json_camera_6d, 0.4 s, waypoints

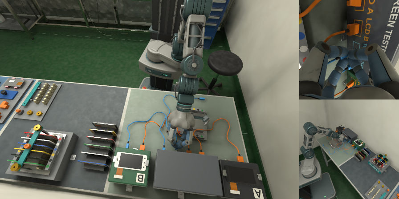R 118 196 624, -11 97 23, -75 7 -66, 7, tips 0 -17 155, 9 0 152, 0 9 152, -17 0 155. Base. Camera 689, 0 -54 -84
{"arm": {"position": [0.118, 0.196, 0.624], "rotation": [0.655, 0.247, -0.714, -0.747, 0.069, -0.662], "gripper": 0.007, "thumb": [0.000, -0.017, 0.155], "index": [0.009, 0.000, 0.152], "middle": [0.000, 0.009, 0.152], "ring": [-0.017, 0.000, 0.155]}, "base": [0.000, 0.000, 0.000]}

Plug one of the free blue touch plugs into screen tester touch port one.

{"arm": {"position": [0.117, 0.210, 0.619], "rotation": [0.656, 0.247, -0.713, -0.746, 0.067, -0.663], "gripper": 0.000, "thumb": [0.000, -0.003, 0.148], "index": [-0.006, 0.000, 0.142], "middle": [0.000, -0.007, 0.141], "ring": [0.007, 0.000, 0.140]}, "base": [0.000, 0.000, 0.000]}
